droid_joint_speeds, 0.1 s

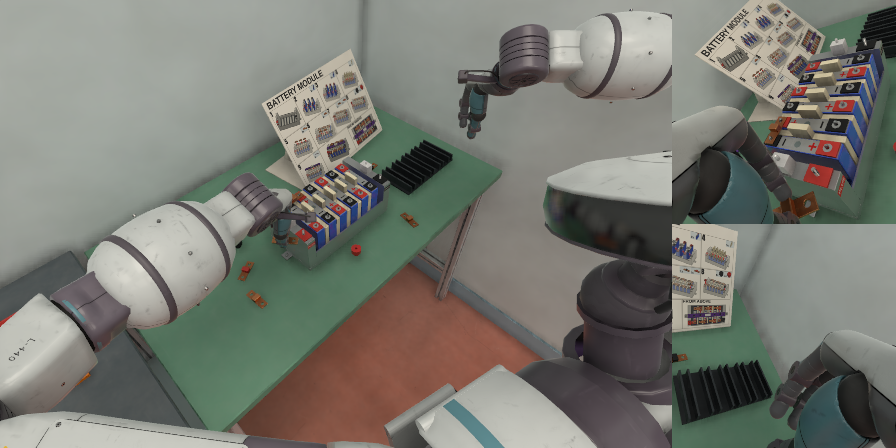R joints 149 68 -112 127 67 -90 90, 637 -337 301, -1 0 -100, 84 -54 0, 21, tips 21 37 154, 34 79 155, 9 79 155. L joints 131 60 -110 124 65 -50 46, 662 164 168, 0 -1 -100, -88 47 -1, 5, tips 21 -41 153, 24 -75 155, 9 -56 78. Torso joints 437. Base. Camera 101 331 850, 58 -32 -75, -50 -87 -2

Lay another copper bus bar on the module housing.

[0.04, 0.00, 0.02, 0.01, 0.02, -0.03, 0.00, 0.82, 0.000, 0.000, 0.000, 0.000, 0.000, 0.000, 0.000, 0.000, 0.000, 0.00, -0.54, 0.14, -0.24, -0.24, -0.41, 0.96, 1.00, 0.000, 0.000, 0.000, 0.000, 0.000, 0.000, 0.000, 0.000, 0.000, -0.012, 0.000, 0.000, 0.00]
